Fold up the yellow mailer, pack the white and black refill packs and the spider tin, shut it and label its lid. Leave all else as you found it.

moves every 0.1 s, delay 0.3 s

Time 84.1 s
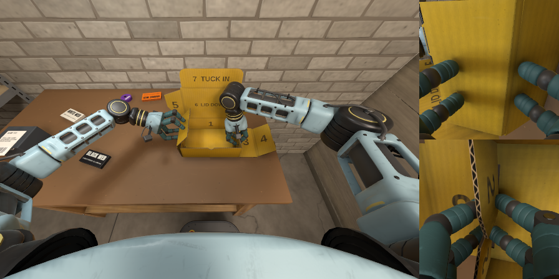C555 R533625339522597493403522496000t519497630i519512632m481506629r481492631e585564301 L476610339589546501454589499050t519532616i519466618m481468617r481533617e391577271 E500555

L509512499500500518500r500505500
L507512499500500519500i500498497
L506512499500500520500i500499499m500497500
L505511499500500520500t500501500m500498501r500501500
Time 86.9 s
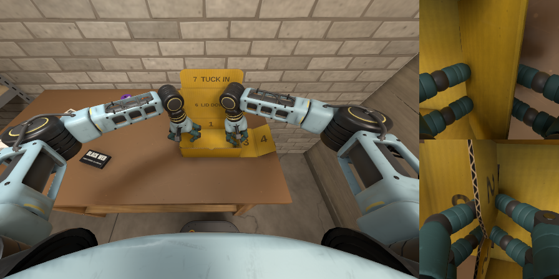C555 R533626339522597493403522496000t519497630i519512632m481506629r481492631e585564301 L478627339510600500401510499030t519524611i519478612m481478611r481523611e411567295 E500555

L495507499500501508500m500509495r500491496
L496509499500501507500i500508495m500509495
L498510499500500505500i500508495m500509495r500493497
L499510499500500504500t500497498i500508495m500508495
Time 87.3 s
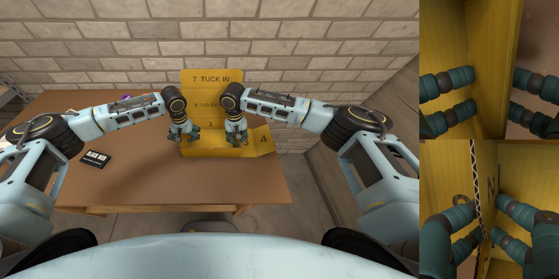C555 R533626339522597493403522496000t519497630i519512632m481506629r481492631e585564301 L477629339503600500400503499018t519517607i519483608m481482608r481517607e412566296 E500555

L499509499t500496498r500493498
Lt500496497m500506497
Lt500496497r500493498
Li500505498
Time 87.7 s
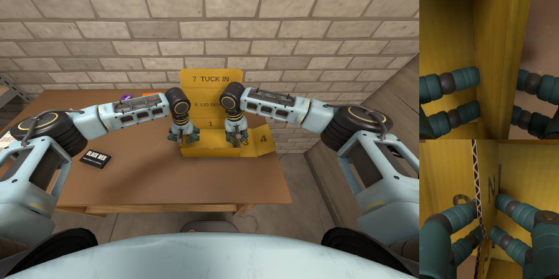C555 R533626339522597493403522496000t519497630i519512632m481506629r481492631e585564302 L476630340496600500400496499012t519515606i519487605m481487605r481514605e414565298 E500555

Lt500496496m500506497r500493497
Li500505498r500492497
Lt500495496i500506498m500506497
Lt500495495i500506497m500506497r500491497
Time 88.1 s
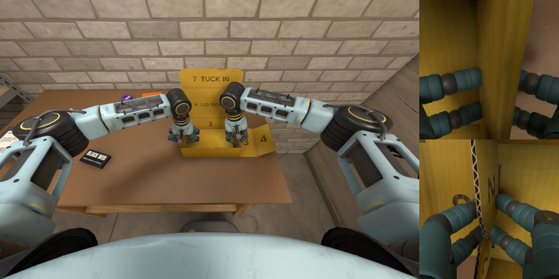C555 R533626339522597493403522496000t519497630i519512632m481506629r481492631e585564302 L475631340495600500400495499009t519514606i519488604m481488604r481513604e415566298 E500555

Lt500495495m500507497
Li500506496m500507496r500491496
L501503498t500494494i500507496m500508496
L501502498m500508495r500490495
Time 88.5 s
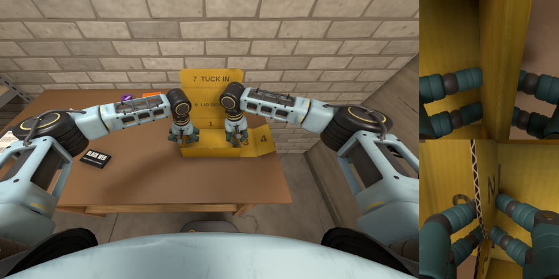C555 R533626339522597493403522496000t519497630i519512632m481506629r481492631e585564302 L475631340495600500400495499008t519513606i519489604m481489604r481512604e415566298 E500555

hold
Lt500494493i500508495m500508494
Lt500493493i500508494m500509494r500489494
Li500509494
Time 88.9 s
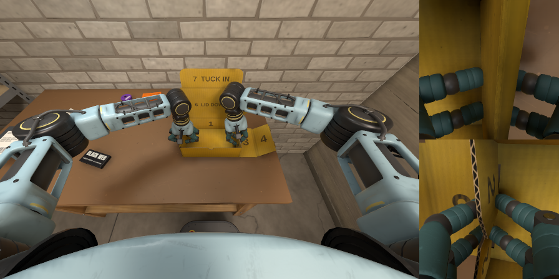C555 R533626339522597493403522496000t519497630i519512632m481506629r481492631e585564302 L475631340495600500400495499007t519513606i519490604m481490604r481512604e415566298 E500555

Lt500493492m500510493
Li500509493r500489493
Lt500493492i500510493m500510492r500489493
Lt500493491m500510492r500489493
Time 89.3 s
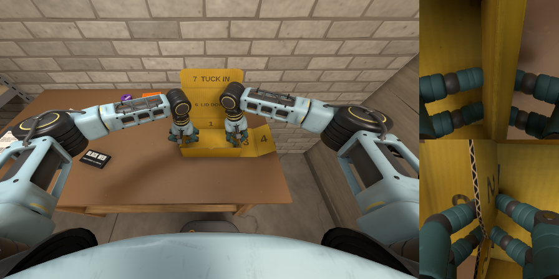C555 R533625339522597493403522496000t519497630i519512632m481506629r481492631e585564302 L475631339495600500400495499005t519512606i519490604m481490604r481511603e415566297 E500555

Li500509493r500489494
L502504499t500495493i500507495m500508494r500491496
L502509499i500506495m500507495r500492497
L501512499t500496494i500505497m500506496r500493498
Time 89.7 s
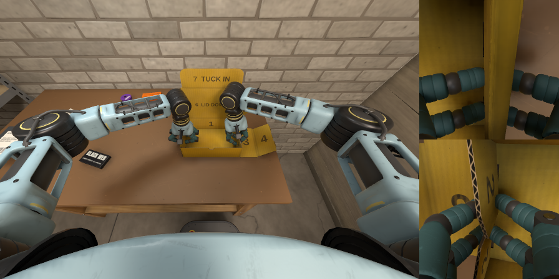C555 R533625339522597493403522496000t519497630i519512632m481506629r481492631e585564301 L475631339495600500400495499003t519511605i519491604m481491604r481510603e415566297 E500555

L501515499i500504497m500505497r500494499
L501517499t500497496i500505495m500506495r500493496
L501518499i500504496m500505496
Lt500497496i500503499m500504498r500493497
L500515498m500503499
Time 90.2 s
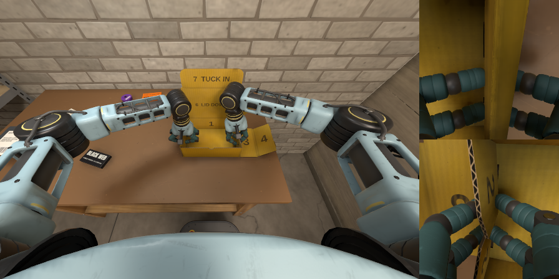C555 R533625340522597494403522496000t519497630i519512632m481506629r481492631e585564302 L475632340495600501400495499004t519511605i519492603m481491603r481510602e415566298 E500555

hold
hold
L500515498t500498498i500502500m500502500r500495499
L500517499t500499500i500501500m500501500r500499500
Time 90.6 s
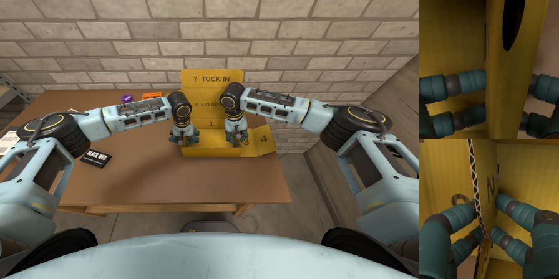C555 R533626340522597493403522496000t519497630i519512632m481506629r481492631e585564303 L475634340495600501400495499004t519512606i519492601m481492601r481511602e415567298 E500555

L500518499t500501500i500499500m500499500r500501500
R500500501 Lt500502500i500498500m500498500r500502500
Li500498500
L499515499
Lr500499499
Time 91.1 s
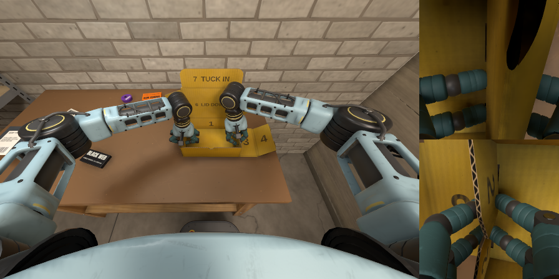C555 R533625340522597493403522496000t519497630i519512632m481506629r481492631e584564303 L475634341495600501400495499005t519513606i519492601m481492601r481513603e415567299 E500555

Lr500498499
Lt500499499
hold
Lr500497499
Lr500497498
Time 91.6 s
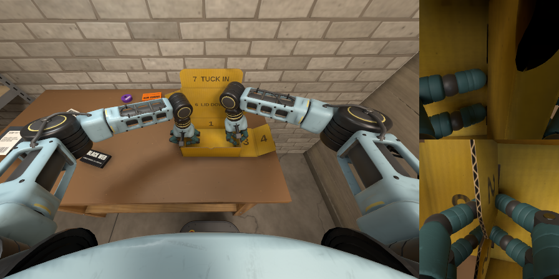C555 R533625340522597493403522496000t519497630i519512632m481506629r481492631e584564303 L476635341495600501400495499009t519515607i519490602m481490602r481515603e416568299 E500555

Rt500505497i500493497m500494497r500508496 L498510498499500498500t500502502i500499507m500499507r500505506
Rt501500500i500501500m500501500r500501500 L499505498499500495500
R500488501t500498501i500502501m500502501r500498501 L499502499499500494500t500502502
R501465500t500496502i500504502m500503502r500496502 L498502499t500499500i500500501m500500501r500499501
R504452500501501504500t499479506i500518504m500520506r500480505 Lt500493496i500507494m500507494r500490494
R510454499501501512500t499464505i500530502m500534505r500466503 Lt500488492i500514488m500514488r500483488
R517466499501501521500t500463501i500531499m500536502r500465500 Lt500489492i500514488m500514488r500484488
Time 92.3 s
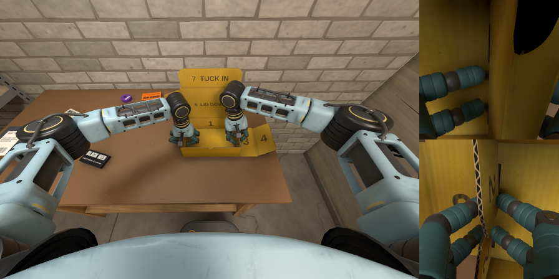C555 R533623339522597493403522496003t519495630i519514633m481508629r481490632e584563302 L476634340499600500400499499012t519517608i519489608m481488608r481519609e414568297 E500555

R522475499502502528500t500472497i500524496m500529498r500473497e551499471 Lt500491494i500511492m500511492r500488491
R524481499502502532500t500483496i500515496m500518497r500483496e553502464 Lt500492494
R525484500502502534500t500490497i500509497m500511497r500490497
R526486500502502534500i500506498m500507498r500494498 Li500510492r500488491
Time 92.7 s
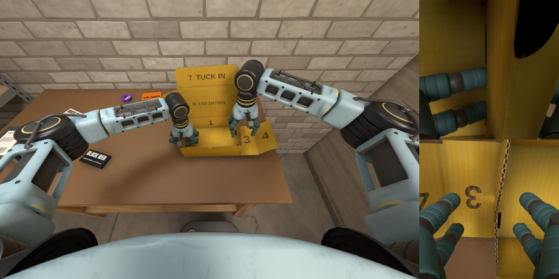C555 R537609339506600495400506497068t519459635i519543635m481540635r481458635e593559299 L476635340500600500400500499003t519513606i519493605m481493605r481513606e414568296 E500555

R528488500502503534500t500497499
R536491500502502534500
R549493501501502534500
R559498501501501534500
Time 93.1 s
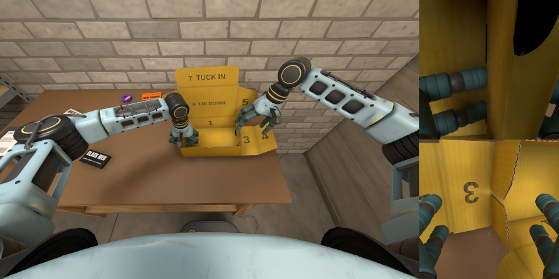C555 R544603339467594497406467499093t519445632i519555632m481554632r481445632e611560286 L476635340500600500400500499003t519513607i519494605m481493605r481513606e413568296 E500555

R561504501501501534500
R550514500501501527500
R532526500500500516500
R514536499500500507500e497510502
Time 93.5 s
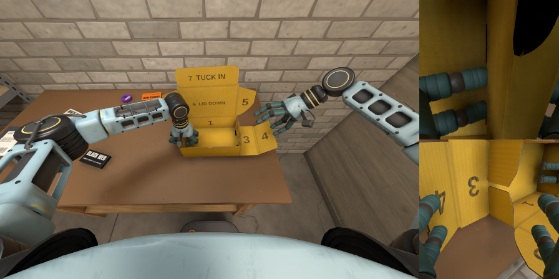C555 R560601340432573499427432500095t519444631i519556631m481555631r481445631e622562270 L475635340500600500400500499003t519513607i519494605m481493605r481513606e413568296 E500555

R501544499
R497539499
R497525499
hold
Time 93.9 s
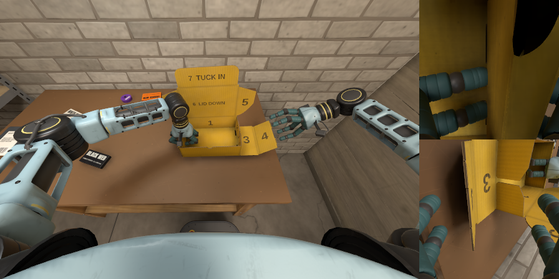C555 R571610340419558500442419500095t519444631i519556631m481555631r481445631e623566265 L475635340499600500400499499003t519513607i519494605m481493605r481513606e413568296 E500555

hold
hold
hold
hold
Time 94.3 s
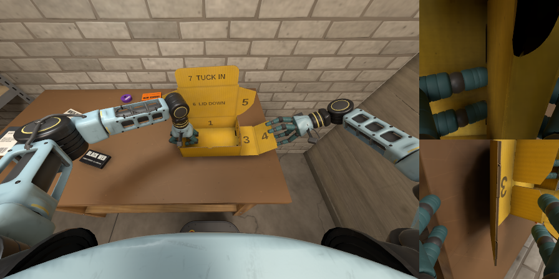C555 R571618340419558500442419500095t519444631i519556631m481555631r481445631e622569266 L475635340499600500400499499003t519513607i519494605m481493605r481513606e413568296 E500555

hold
R498499500
hold
R498499500
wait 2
R480501499 L499502499500501503500
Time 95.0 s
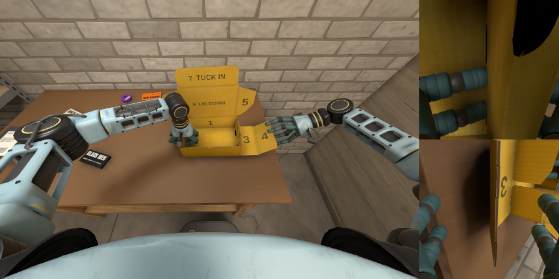C555 R570618340419558500442419500095t519444631i519556631m481555631r481445631e622569266 L475635340499600500400499499003t519513607i519494605m481493605r481513606e413568296 E500555

R465503498 L499502500500501506500
R466502498 L499502500500501506500
hold
R493500499
L499502499499500500500
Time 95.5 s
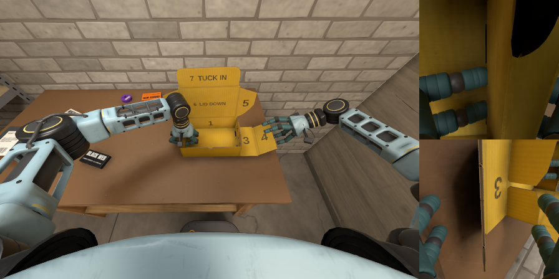C555 R565619340419558500442419500095t519444631i519556631m481555631r481445631e622569267 L475635340496600500400496500003t519513607i519494605m481493605r481513606e414568297 E500555

hold
L499502499
hold
R493499499500501500500
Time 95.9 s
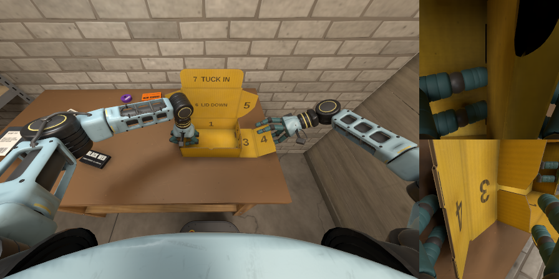C555 R560619340419559500441419500095t519444631i519556631m481555631r481445631e621570267 L475635340493600500400493500003t519513607i519494605m481493605r481513606e416567298 E500555

R481499498
R476497498
R482494498
R489486499
R491476499
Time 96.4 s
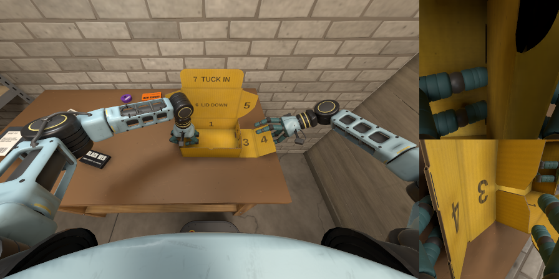C555 R558619340419558500442419500095t519444631i519556631m481555631r481445631e621570267 L475635340493600500400493500003t519513607i519494605m481493605r481513606e416567298 E500555

R487467499 Lt500491493i500509493m500509493r500488490
R482463499e501488505
R476463499500500500500
R471466499
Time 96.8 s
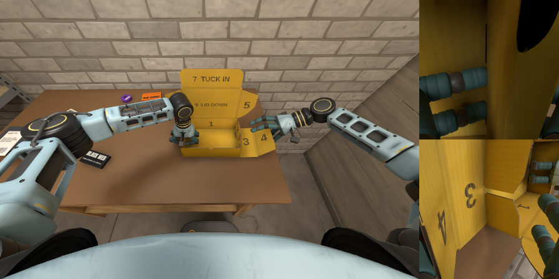C555 R553615340419559500441419500096t519444631i519556631m481555631r481444631e621570267 L475635340493600500400493500003t519513607i519494605m481493605r481513606e416567298 E500555

R468471499r500502500
R467477499
R484491499t500502500
R513510499r500503500
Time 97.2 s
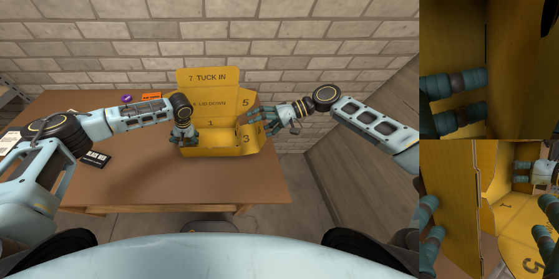C555 R547603339419559501441419500097t519443631i519556631m481555631r481442631e621566269 L475635340493600500400493500003t519513607i519494605m481493605r481513606e416567298 E500555

R533531499
R534546499r500502501
R518549499
R496543499
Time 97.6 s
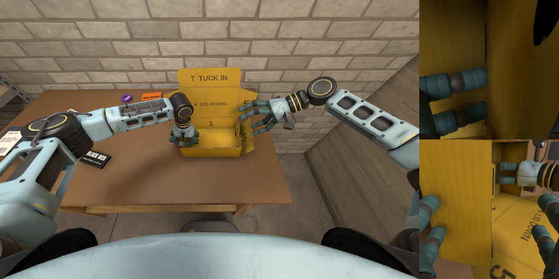C555 R541599339419559500441419500095t519444631i519556631m481555631r481444631e621566271 L475635340493600500400493500003t519513606i519494605m481493605r481513606e416567298 E500555

R483524499500500501500t500499500r500499500
R481499499500500505500e496504505
R485480499500501510500e499500502
R487473499500501515500e500501499
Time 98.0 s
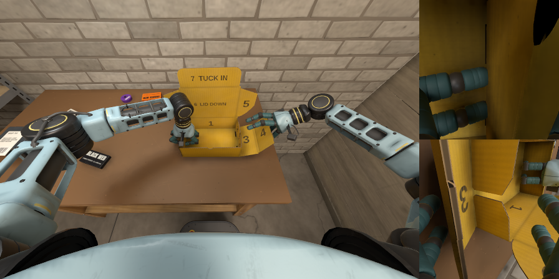C555 R549614340419558500442419500095t519445631i519556631m481555631r481445631e620570269 L475635340492600500400492500003t519513607i519494605m481493605r481513606e416567298 E500555

R487475499500500519500e498507499
R485480500501500522500e496511500
R485486500501500523500e493516501
R486491500501500522500e491521500 Lt500491492i500508495m500509495
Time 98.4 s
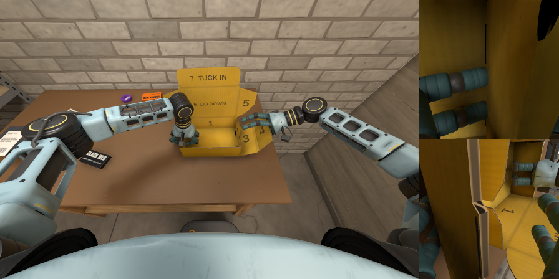C555 R543611339413550501450413501096t519444631i519556631m481555631r481444631e620571269 L475635340493600500400493500003t519513607i519494605m481493605r481513606e416567298 E500555

R488498499500500517500t500502501e490522500
R490506499500500508500r500503501e491518500
R492510499500500502500r500505501e493512501
Rt500505501r500506501e496507501
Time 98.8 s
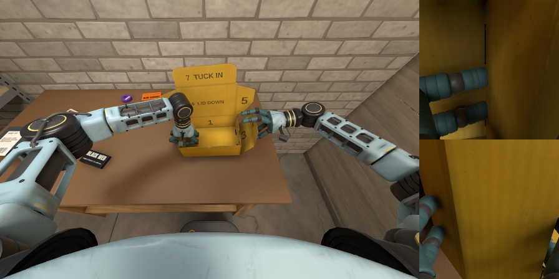C555 R539605340404527501473404500098t519442630i519556631m481556631r481442630e618576269 L475635340493600500400493500003t519513607i519494605m481493605r481513606e416568298 E500555

R496504499500500500500t500506501r500507501
Rr500507502
Rt500506502i500498501r500507502
Rt500507502i500497501m500497501r500508502
